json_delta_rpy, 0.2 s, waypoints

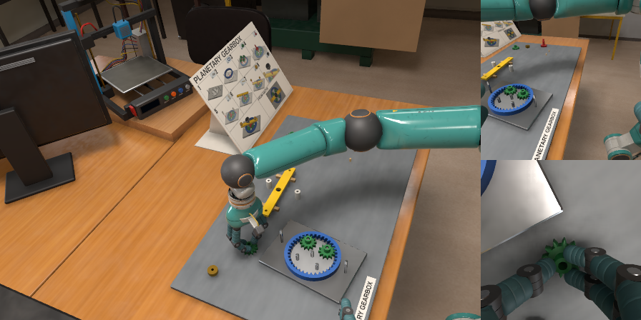R 669 -95 772, 0 1 -100, 75 66 1, 6, tips 0 -13 146, 12 10 147, -12 10 147. L 374 170 958, -4 -96 -26, -100 5 -5, 126, tips 0 75 145, 12 -74 147, -12 -74 147. Base. Camera 474 504 1575, 22 -73 -65, -97 -20 -12

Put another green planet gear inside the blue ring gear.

{"right": {"position": {"x": 0.0, "y": 0.0, "z": 1.0}, "grip": 0.00, "thumb": {"thumb_x": 0.0, "thumb_y": 8.0, "thumb_z": -3.0}, "index": {"index_x": 0.0, "index_y": -6.0, "index_z": -2.0}, "middle": {"middle_x": 0.0, "middle_y": -4.0, "middle_z": -2.0}}, "base": {"forward": -0.2, "left": -0.2, "turn_left": 0.0}}
